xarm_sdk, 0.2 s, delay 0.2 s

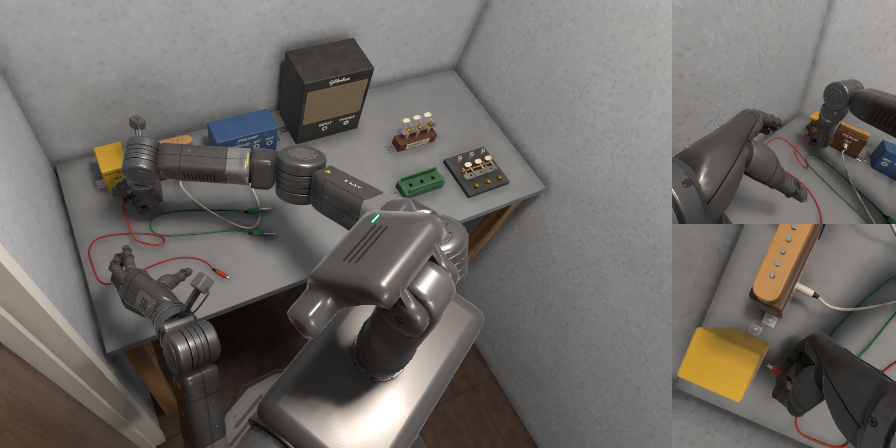R 656 -80 850, 56 48 -67, -32 -62 -71, 0, tips 20 36 107, 19 54 109, 7 45 63, -10 43 56, -22 42 51. L 424 15 976, 48 -63 -60, -87 -44 -23, 96, tips 15 12 123, 21 -106 124, 4 -106 125, -13 -107 122, -28 -104 102. Base. Camera 13 231 1854, 20 -50 -85, -79 -59 16
right.set_servo_cartesian([655.6, -80.3, 850.2, -133.4, -11.2, -39.0])
right.set_gripper_position(0)
right.move_thumb(20.3, 36.1, 107.5)
right.move_index(18.8, 54.1, 109.4)
right.move_middle(6.8, 45.0, 62.6)
right.move_ring(-10.0, 43.5, 56.0)
right.move_little(-21.8, 41.9, 50.8)
left.set_servo_cartesian([424.2, 15.0, 975.9, -159.1, -49.7, -79.1])
left.set_gripper_position(850)
left.move_thumb(15.1, 12.0, 123.1)
left.move_index(21.1, -105.7, 124.2)
left.move_middle(4.0, -106.2, 125.3)
left.move_ring(-12.5, -106.8, 121.6)
left.move_little(-28.2, -104.4, 102.2)
base.move(0.0, 0.0, 0.0)

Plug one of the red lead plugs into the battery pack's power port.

right.set_servo_cartesian([659.0, -81.5, 849.3, -133.1, -11.5, -39.3])
right.move_thumb(20.5, 47.0, 100.5)
right.move_index(19.8, 46.1, 105.4)
right.move_middle(6.8, 44.9, 62.7)
right.move_ring(-10.4, 43.9, 55.3)
right.move_little(-21.3, 41.9, 51.0)
left.set_servo_cartesian([424.1, 15.0, 976.0, -159.0, -49.6, -79.3])
base.move(0.1, 0.0, 0.0)
